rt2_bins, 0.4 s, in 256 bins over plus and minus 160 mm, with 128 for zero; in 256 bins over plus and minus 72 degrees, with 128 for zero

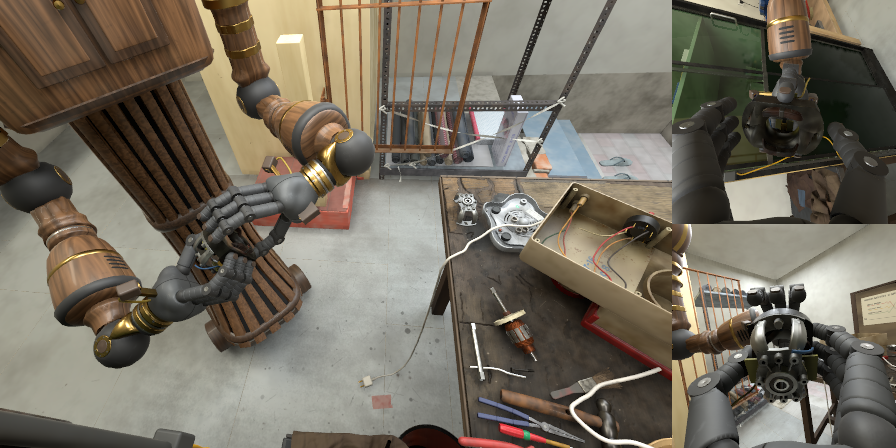R 393 -2 966, 10 92 39, 99 -7 -8, 58, tips 0 -39 145, 23 36 146, 0 36 146, -23 36 146. L 392 17 971, -9 -96 -27, -5 27 -96, 105, tips 0 62 145, 23 -61 147, 0 -61 147, -23 -61 147. Camera 746 -14 1370, -53 33 -78, 61 79 -8

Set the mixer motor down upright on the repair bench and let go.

0 128 128 128 128 128 128 169 128 128 128 128 128 128 128 128 128 128 128 128 128 125 128 127 128 128 51 128 125 128 128 130 128 128 130 128 128 131 128
